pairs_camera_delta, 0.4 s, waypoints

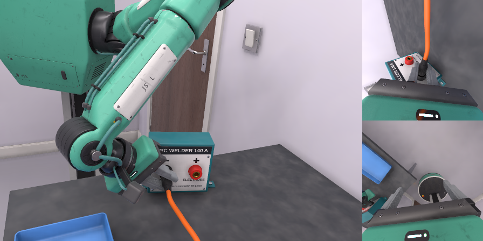R -416 -42 466, -8 90 43, -97 -16 16, 110. L -30 125 595, 59 43 68, -72 66 22, 21. Base. Camera 430, 8 -90 -43

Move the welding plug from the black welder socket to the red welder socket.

R: position x=+0 y=+0 z=+0 rotation rx=-0.1 ry=+0.0 rz=+0.0 | L: position x=+0 y=+0 z=+0 rotation rx=+2.0 ry=+6.1 rz=-11.3 grip=-20 | base forward=+0 left=+0 turn_left=+0.0
